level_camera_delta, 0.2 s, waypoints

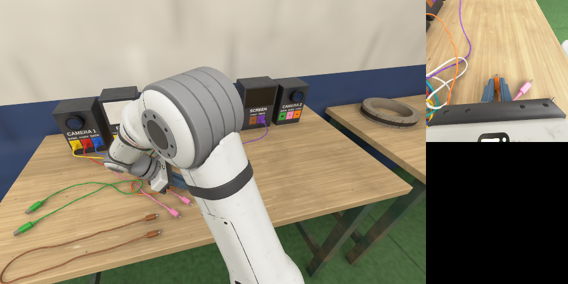R -90 514 441, 68 71 20, 28 0 -96, 12. Base. Head -12 38. Camera 530, 0 61 79, 100 0 0

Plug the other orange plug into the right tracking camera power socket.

R500480500500500501488 B500500500 E504502
